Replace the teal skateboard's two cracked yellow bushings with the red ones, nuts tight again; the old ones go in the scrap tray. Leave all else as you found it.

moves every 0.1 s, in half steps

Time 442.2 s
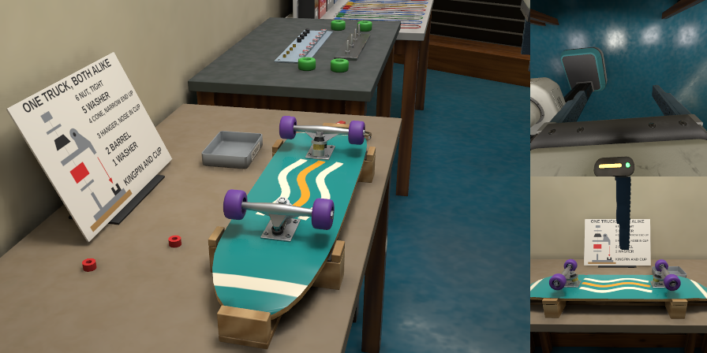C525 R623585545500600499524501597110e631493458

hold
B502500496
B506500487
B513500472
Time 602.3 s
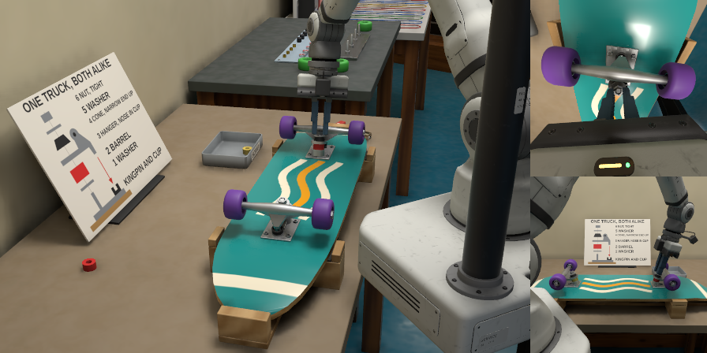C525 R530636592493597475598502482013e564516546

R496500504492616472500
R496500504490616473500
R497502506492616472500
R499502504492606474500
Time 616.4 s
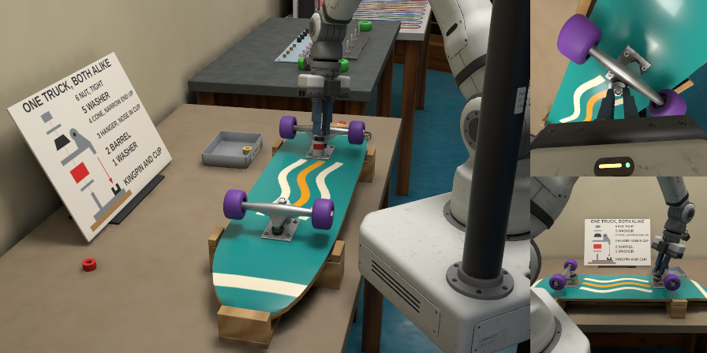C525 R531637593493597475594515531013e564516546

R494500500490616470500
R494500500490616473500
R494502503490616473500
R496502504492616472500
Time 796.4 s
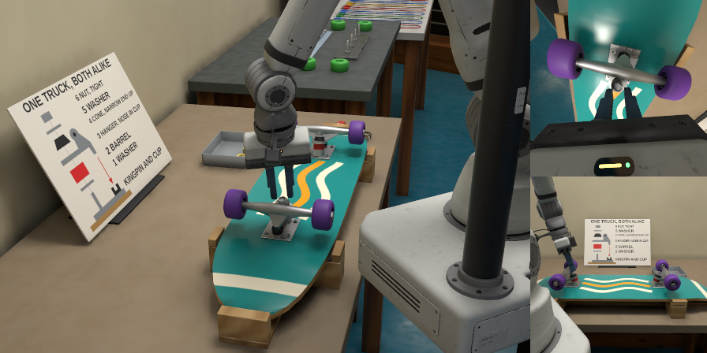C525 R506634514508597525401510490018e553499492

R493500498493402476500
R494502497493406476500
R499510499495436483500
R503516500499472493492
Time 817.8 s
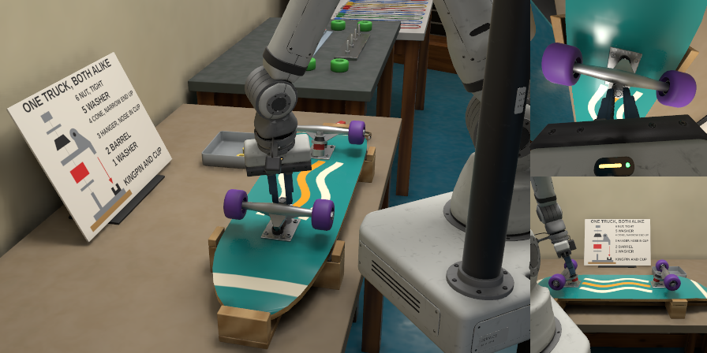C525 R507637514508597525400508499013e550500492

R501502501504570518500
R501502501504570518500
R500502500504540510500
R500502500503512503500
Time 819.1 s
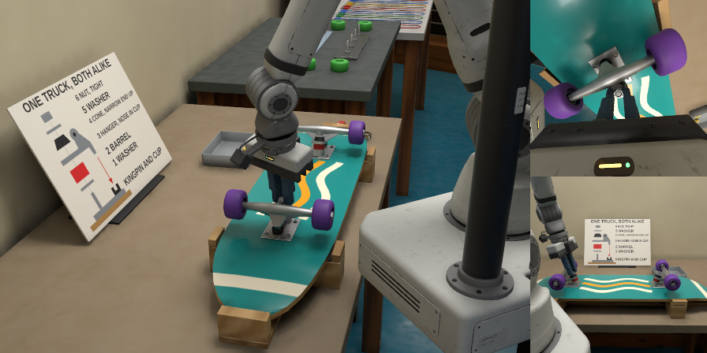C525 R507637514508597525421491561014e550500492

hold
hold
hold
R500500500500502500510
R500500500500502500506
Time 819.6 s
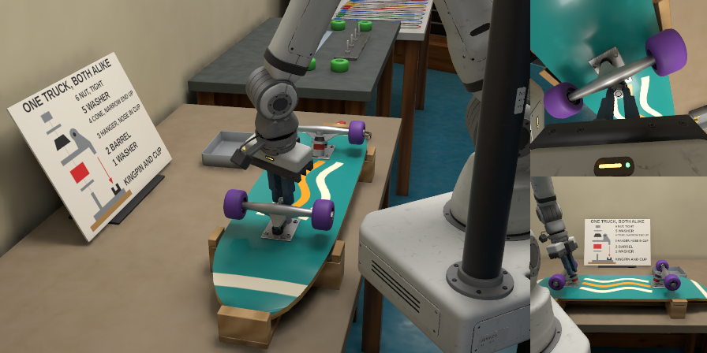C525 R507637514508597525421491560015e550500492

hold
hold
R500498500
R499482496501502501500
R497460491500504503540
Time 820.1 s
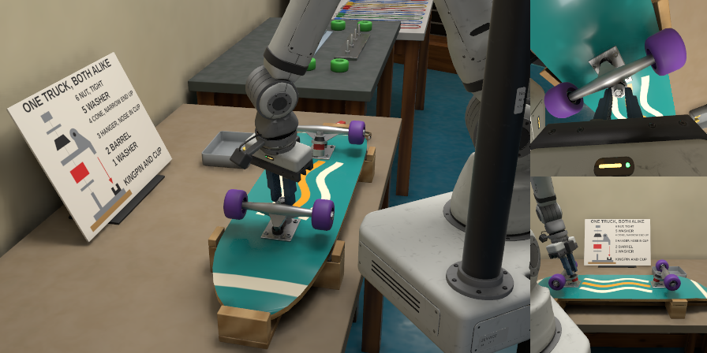C525 R507636513508597525421491561020e551500492

R502436490499502501540
R507422493500500500540
R514410495500500500540
R518404493500500500536
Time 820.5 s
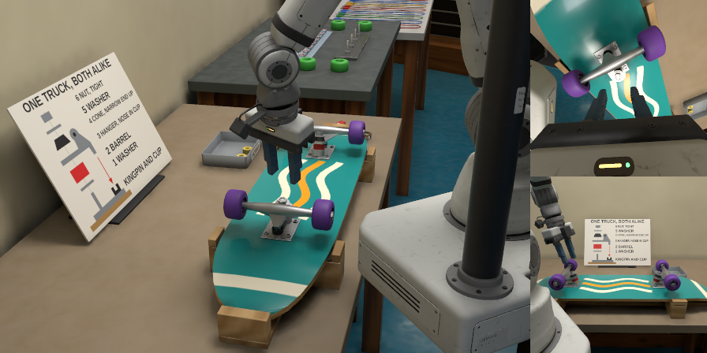C525 R508621512507597525422490562043e566494489

R520406495
R518416496
R511444497
hold
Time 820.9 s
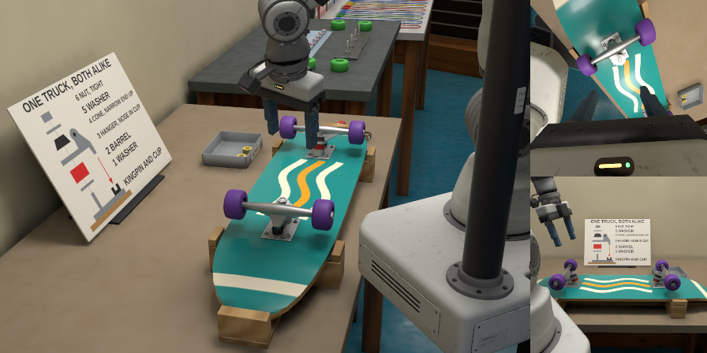C525 R511605511507597525422490562070e582491487

hold
R499502501
hold
hold
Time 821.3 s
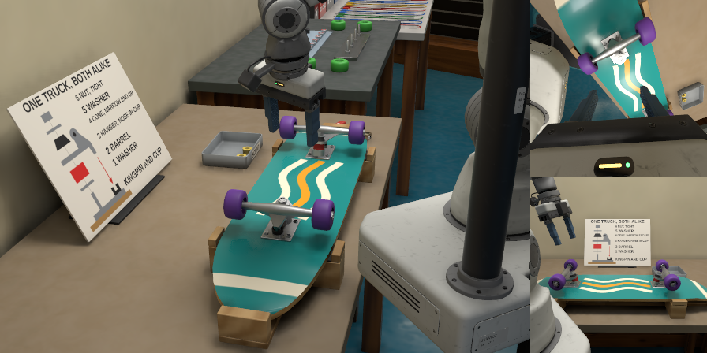C525 R512604511507597525422490562070e582491487

hold
hold
hold
hold
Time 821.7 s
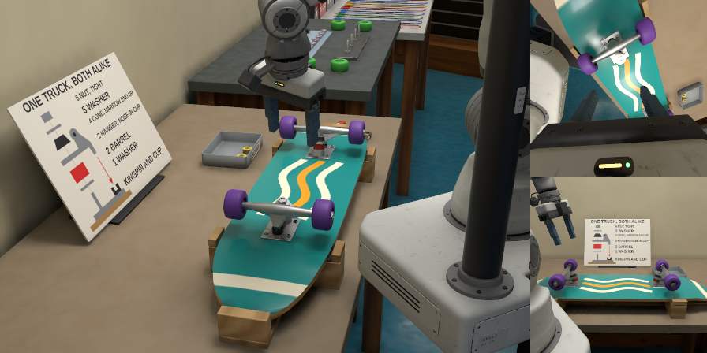C525 R512604511507597525422490562070e582491487

hold
hold
hold
hold
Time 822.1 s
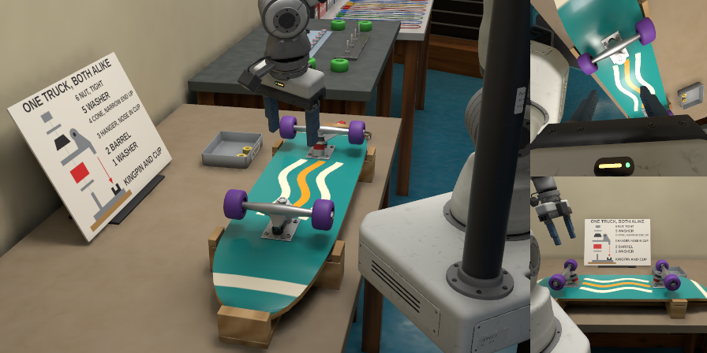C525 R512604511507597525422490562070e582491487

done
